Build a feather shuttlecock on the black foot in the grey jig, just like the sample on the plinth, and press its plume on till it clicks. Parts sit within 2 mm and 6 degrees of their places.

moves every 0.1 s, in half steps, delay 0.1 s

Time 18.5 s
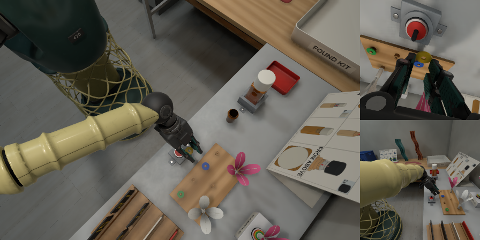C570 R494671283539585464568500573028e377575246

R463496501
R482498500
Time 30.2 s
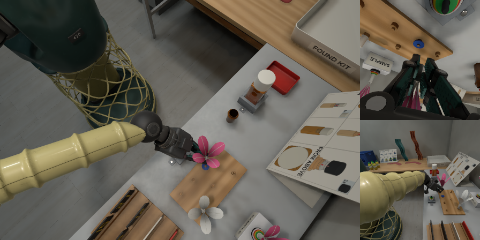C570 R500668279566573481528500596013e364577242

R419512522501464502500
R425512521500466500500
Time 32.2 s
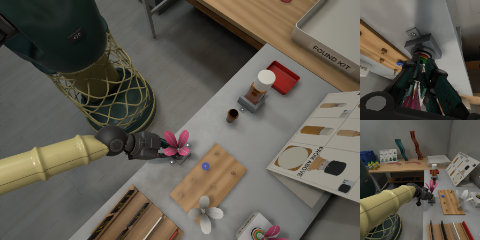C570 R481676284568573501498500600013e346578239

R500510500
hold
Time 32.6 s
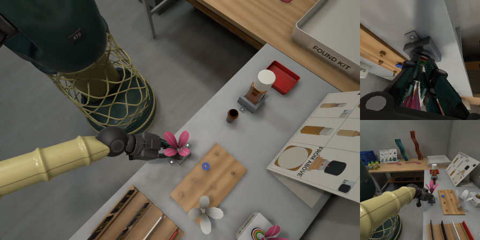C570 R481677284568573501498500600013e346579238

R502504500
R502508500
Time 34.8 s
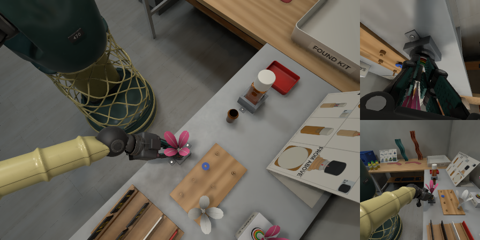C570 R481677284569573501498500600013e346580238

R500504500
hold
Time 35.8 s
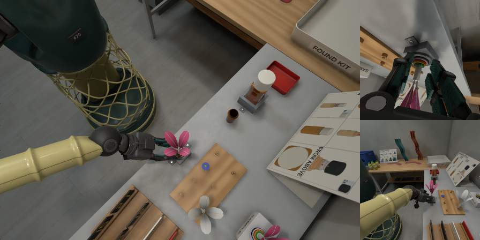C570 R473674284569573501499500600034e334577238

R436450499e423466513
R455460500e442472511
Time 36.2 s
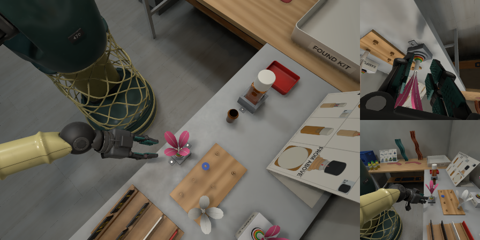C570 R461665284569572501499500600034e321572240

Re496498501
hold
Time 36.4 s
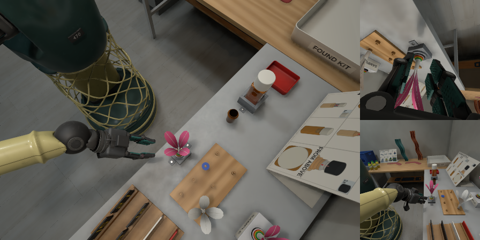C570 R460664284569573501499500600034e320572240

hold
hold
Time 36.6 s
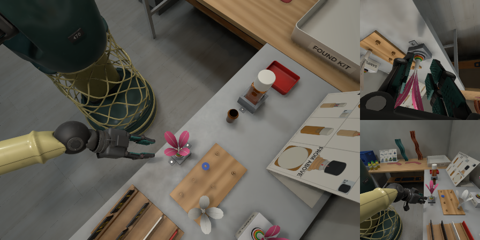C570 R460664284569573501499500600034e320572240

hold
hold
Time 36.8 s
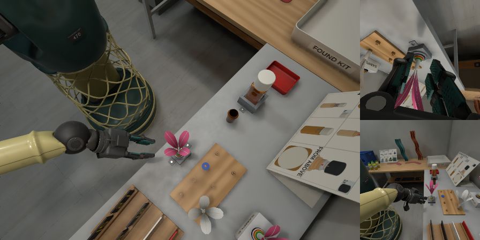C570 R460664284568573501499500600034e320572240

hold
hold
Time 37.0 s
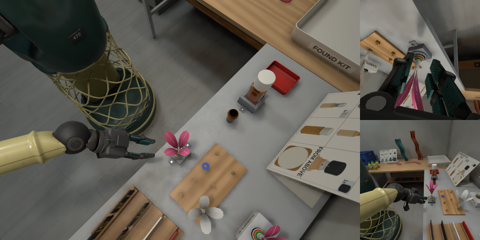C570 R460664284568573501499500600034e320572240

hold
hold
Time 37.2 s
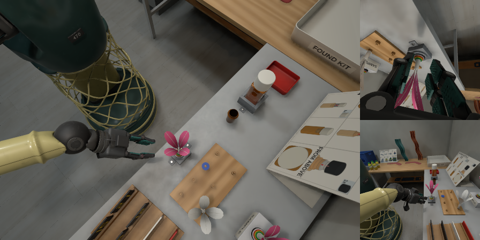C570 R460664284568573501499500600034e320572240

done
